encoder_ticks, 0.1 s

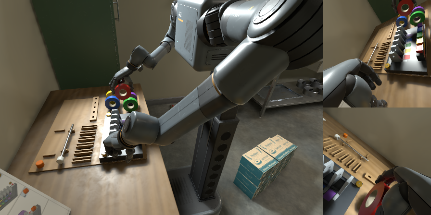R joints -11 55 -42 137 -5 -69 67, 390 -193 178, 0 0 -100, 100 -7 0, 84, tips 16 -3 123, 28 98 124, 6 98 125, -13 42 57. L joints 74 97 -126 124 17 0 49, 417 279 182, 0 0 -100, -66 75 0, 32, tips 17 -22 123, 26 -71 125, 6 -72 125, -13 -41 67. Torso joints 874. Base. Camera 394 718 673, -20 -80 -56, -97 23 2
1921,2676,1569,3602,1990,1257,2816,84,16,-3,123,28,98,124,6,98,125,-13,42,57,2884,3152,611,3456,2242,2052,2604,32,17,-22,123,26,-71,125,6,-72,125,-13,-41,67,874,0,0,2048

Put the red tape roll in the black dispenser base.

2027,2553,1475,3547,1951,1163,2816,69,17,20,124,27,87,126,6,87,124,-13,41,58,2872,3150,622,3453,2243,2052,2603,33,17,-22,123,26,-71,125,6,-71,125,-13,-41,67,876,0,0,2048
